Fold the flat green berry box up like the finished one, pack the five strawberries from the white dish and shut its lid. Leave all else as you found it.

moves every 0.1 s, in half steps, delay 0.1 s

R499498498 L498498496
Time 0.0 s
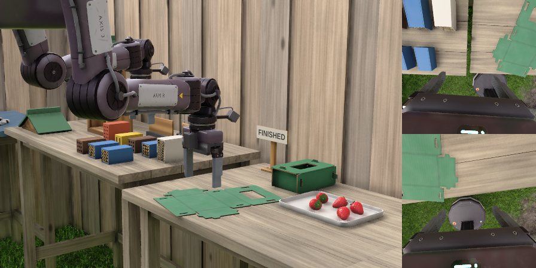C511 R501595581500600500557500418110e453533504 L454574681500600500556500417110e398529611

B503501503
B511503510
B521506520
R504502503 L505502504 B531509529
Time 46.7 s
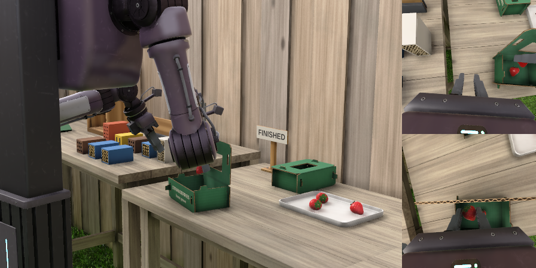C511 R501602642522594524547511412033e496564540 L468595670545587521543500410022e386561591

hold
hold
R497522500
R496546502
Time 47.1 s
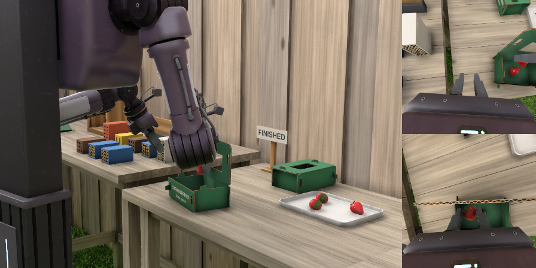C511 R501604642522594524547511412033e496564539 L468595670545587521543500410022e386561591

R498552503
R499548504
R499542504
R499538504
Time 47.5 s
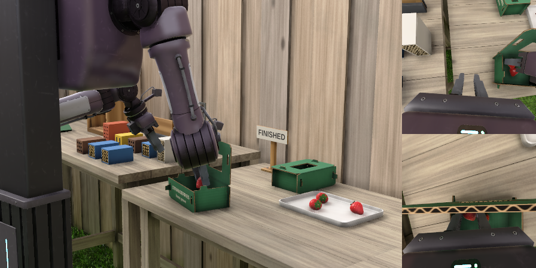C511 R501615643522595524547511412033e497564540 L468595670545587521543500410022e386561591

R499532504
R500528503500500500506
R500516500
R498504499
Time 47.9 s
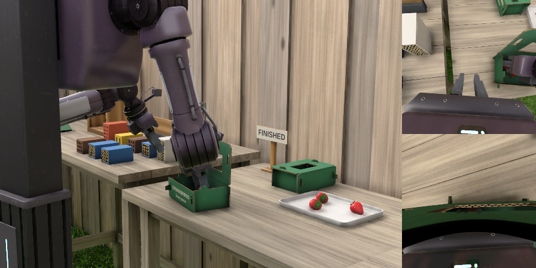C511 R502622644522595524547511412033e497564541 L468595670545587521543500410022e386561591

hold
hold
hold
hold
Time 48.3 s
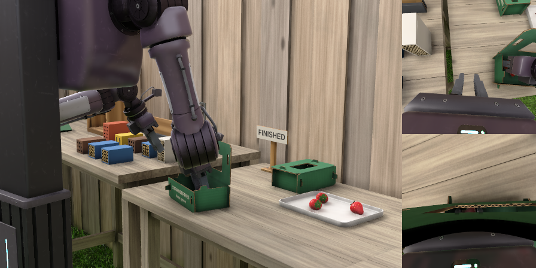C511 R502622644522595524547511412039e497564541 L468595670545587521543500410022e386561591

hold
R498474496
R497446490
R498426486
R499424484500498500500
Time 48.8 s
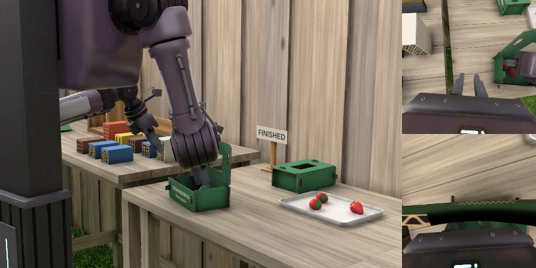C511 R501612643522595524547511412039e496564539 L468595670545587521543499410022e386561591

R500450490
hold
R500498500
hold
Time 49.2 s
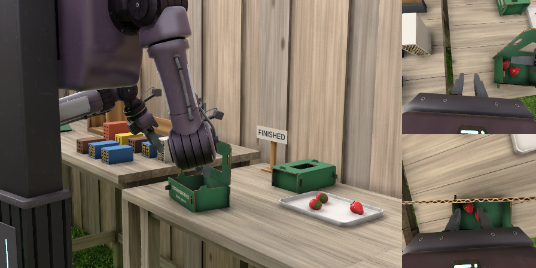C511 R501605641522595524548511413039e496564539 L468595670545587521543499410022e386561591

hold
R501494483500498500506
R507484445497492498500e503496460
R511480413494488498500e502490428
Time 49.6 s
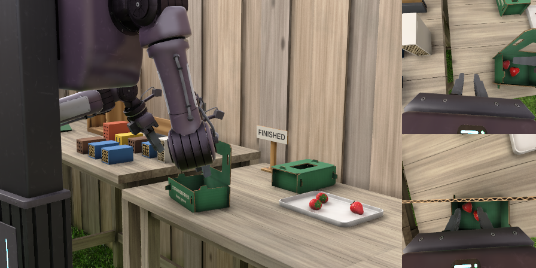C511 R502604637522595524550510414039e496563534 L468595671545587521543499410022e386561591

R513486394494484498500e490482407
R516492394492482497500e478476403
R516496397492484497500
R520496402492484497500
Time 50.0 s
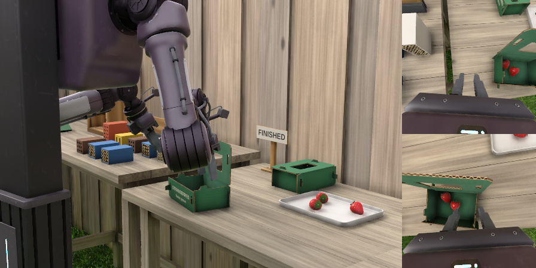C511 R506602614520595522560505420045e491558513 L469595670545587521543500410022e386561591

R530496407492480497500
R547496422491476498500
R564498448493476500500
R578502474493476500500
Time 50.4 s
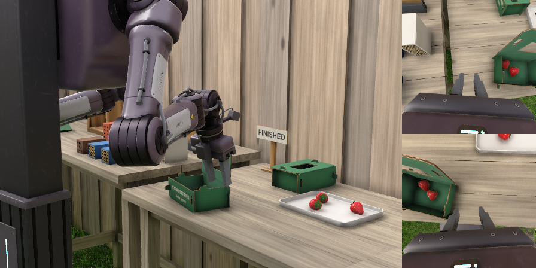C511 R516601597518596520573501432045e462555508 L468594670545587521543500410022e386561591

R588506497494474501500
R595506514496474502500
R595506527496474502500
R593506536496474502500
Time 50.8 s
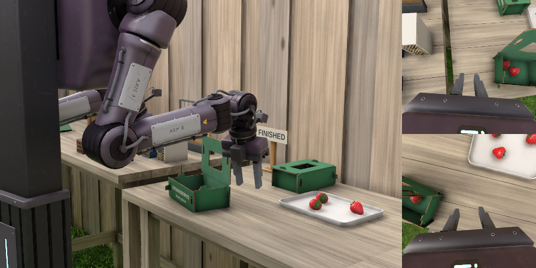C511 R537603599512597519585500448045e457563537 L468595671545587521543499410022e386561591

R591506542497476500500
R588508547497478500500
R584508551497478500500
R580508556498478499500
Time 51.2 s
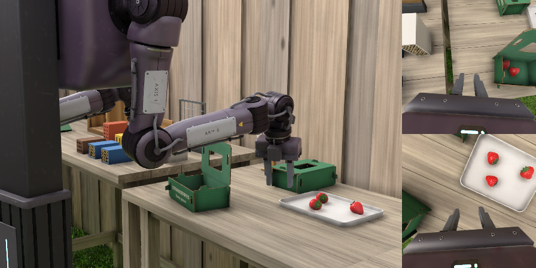C511 R556605609507598519593500464045e475565554 L469595670545587521543500410022e386561591

R580508556498478499500
R580510556497480500500
R580508556497480500500
R578508557498480499500
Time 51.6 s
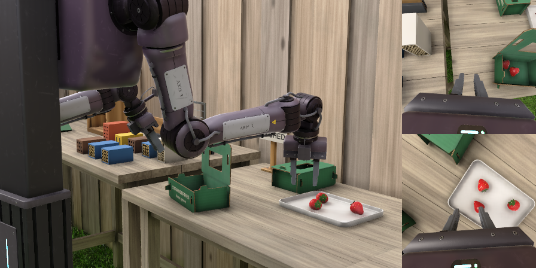C511 R575608622503598517598500480045e496560565 L469595670545587521543500410022e386561591

R562506544500484500500
R544504531500488500500
R521500516
R504498505
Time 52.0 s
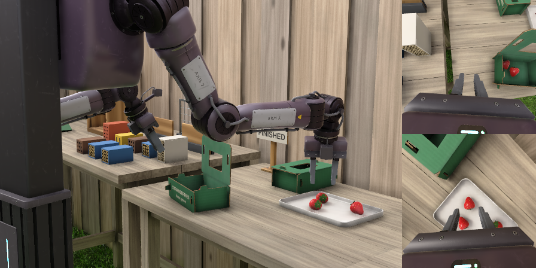C511 R586609629501599517599501490045e509553571 L469595670545587521543500410022e386561591

hold
hold
hold
hold
R497498500
